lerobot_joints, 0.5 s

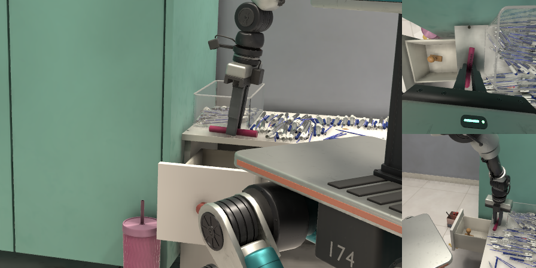R joints 27 86 29 73 -54 28 -11, 592 -54 414, 11 8 -99, 57 -82 0, 15. Torso joints 29. Camera -712 864 753, 82 -52 -22, -53 -85 3
{"j1.pos": 26.8, "j2.pos": 85.6, "j3.pos": 29.2, "j4.pos": 73.4, "j5.pos": -54.0, "j6.pos": 27.9, "j7.pos": -10.5, "grip.pos": 12, "t1.pos": 29.2}

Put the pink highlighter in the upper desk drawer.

{"j1.pos": 25.5, "j2.pos": 79.2, "j3.pos": 27.1, "j4.pos": 82.0, "j5.pos": -56.2, "j6.pos": 24.9, "j7.pos": -3.6, "grip.pos": 10, "t1.pos": 30.1}
